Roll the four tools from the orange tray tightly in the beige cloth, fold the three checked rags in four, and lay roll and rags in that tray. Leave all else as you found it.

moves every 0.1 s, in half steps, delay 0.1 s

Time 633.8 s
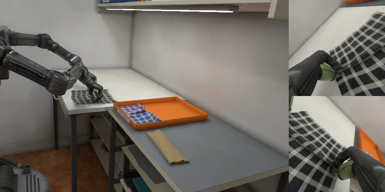C518 R434622604502600501589498546002t515535625i524554625m506551626r490540566l479539560e410574514 L418621658502600501405502467000t515463626i525448626m507449627r490460566l478461559e329549683

Rt500503499i500494499m500496499 Lt502478493i497508497m499509495r500500497l501500497
Rt500508498i499497499m500495498 Lt503472489i496510495m498512493
Rt501517495i498493498m499491496r500501498l500501498 Li496511495r500500497
Rt502524491i497491496m498488493r500500497l500500497 Lr500500497l501500497
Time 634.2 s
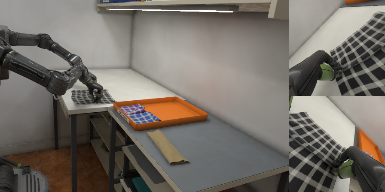C518 R435622604502600501589498546000t515535626i525550625m507550627r490540566l479539560e410574514 L418621658502600501405502467000t514462626i524449626m506449626r490460564l479461557e329549683

Rt502526490i497491496m498487493l501500497
Rt502526490r500500497l501500497 Lr500500497
Rr500500497 Lr500500497l500500498
Rl500500498 Ll500500498
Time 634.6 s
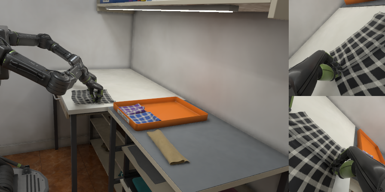C518 R434622604502600501589498546000t515538625i524549625m505549627r490540563l479539557e410574514 L418622657502600501405502468000t512461625i523449626m501450625r490460561l479461555e329549683

Rr500500497l500500498 Lr500499497l500499498
Rl500500498
Rr500501497l500501498 Ll500499499
Rr500501497l500501498 Lr500499499l500499499
hold
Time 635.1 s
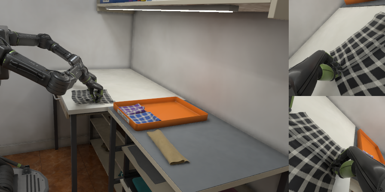C518 R434622604502600501589498546000t515539625i524550625m504548626r490540559l479540553e410574514 L418622657502600500405502468000t512461625i523449626m502450625r490459557l479460552e329549683

Rr500501498l500501499 Lr499499499l500499499
Rl500501499 Lr499499499
Rr500501499
Rr500502499l500501499 Lr500498499
hold
R499500496 L498500502
R499496496 L498498502
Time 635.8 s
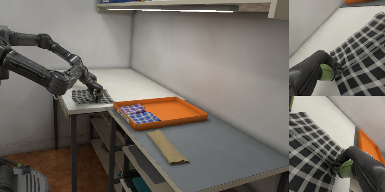C518 R434622604502600501589498546000t515540625i524550625m504548626r490543556l478542551e410574514 L418622657502600500405502468000t512461625i523449626m502450625r490457556l478459551e329549683

R500492498 L498492502
R500488498 L496488499
R498484498 L498484500t504475490
R498478498e506484499 L496478499
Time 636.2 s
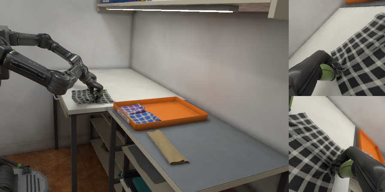C518 R434621604502600501589498546000t515540625i524550626m504548626r490543556l478542551e410574514 L418620658502600500405502467000t514460625i523448626m502451625r490457555l478459551e328548683

R498472498500498500500 L495472497500498502500
R500468498500498502500 L495468497
R500466498 L493468496500498502500
R500468498500498502500 L493470496e502480500
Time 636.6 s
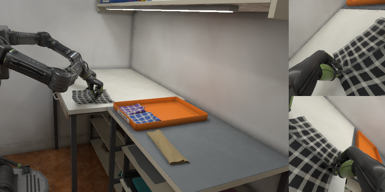C518 R435614604501600500588499547000t515540625i524550626m504548626r490543556l478542551e412570514 L417614657501600500406501466000t514460625i523448626m502451625r490457556l478459551e327545684

R498478498 L495476497
R498486498 L497486497500500502500
L498492500
hold
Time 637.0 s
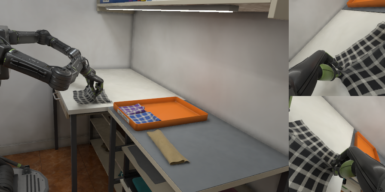C518 R434611604500600500588500548000t515540625i524550626m504548626r490543556l478542551e412569514 L416611657500600500406500466000t514460625i523448626m502451625r490457555l478459551e327543684

hold
hold
hold
R497486497 L497486497
R495470495 L493472494
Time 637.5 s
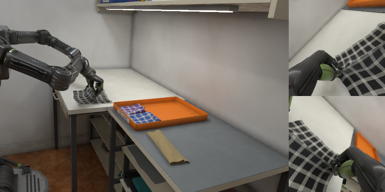C518 R434611604500600500588500548000t515540625i524550626m504548626r490543556l478542551e412569514 L416611657500600500406500466000t514460625i523448626m502451625r490457556l478459551e327542684

R493448492 L488448489
R490432492 L483432486
R482424488500500502500 L475424482
R471426483497500503500e510462500 L466426478499500504500e483462504
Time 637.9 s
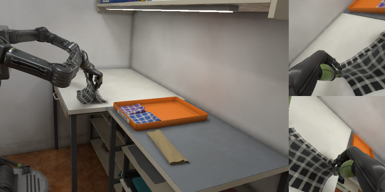C518 R432598602500600500588500548000t515540625i524550626m504548626r490543556l478542551e414563513 L413597654500600500406500466000t514460625i523448626m502451625r490457556l478459551e324537685

R459432481497500505500e511462498 L453432473497500505500e478462506
R450440477496500507500 L443440471496500507500m503510495
R440454473496500509500 L435452470496500509500
R433464469496500509500 L430464466496500509500
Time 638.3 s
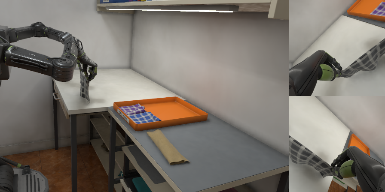C518 R422585597496600498588505548000t515540625i524550626m504548626r490543556l478542551e416557513 L401585649495600497406495466000t514460625i523448626m502451625r490457555l478459551e318530687

R428480466496500509500e504480491 L424480463496500511500
R424492463496500511500e505462485 L422490463496500511500
R422498463496500511500e506446483 L420498462496500511500
R420500462496502511500e505448487 L421500460496500509500
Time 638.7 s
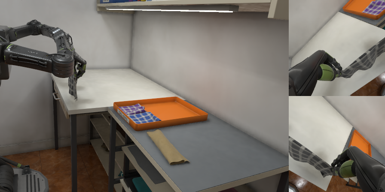C518 R408583590490599495587512548000t515540625i524550626m504548626r490543556l478542551e416553511 L386582642489599495407488466000t514460625i523448626m502451625r490457555l478459551e313528688

R424502463496502509500e504456489 L424502463496500509500
R430502466496500509500e503454495 L431500467496500509500
R448500476496500507500e503460497 L448500474496500507500
R465500484499500506500e498476502 L465498482497500505500
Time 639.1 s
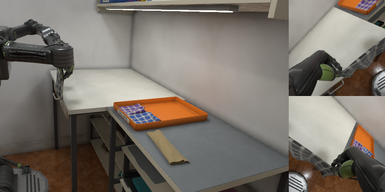C518 R392583583484598492586518547000t515540625i524550626m504548626r490543556l478542551e417542508 L371583634483598492408481466000t514460625i523448626m502451625r490457556l478459551e308528690

R483500492 L484500490
hold
hold
hold
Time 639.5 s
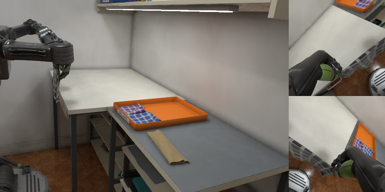C518 R389584581482598491586520547000t515540625i524550626m504548626r490543556l478542551e417539508 L368583633481598491408479467000t514460625i523448626m502451625r490457556l478459551e306528690

hold
hold
R498498498
hold
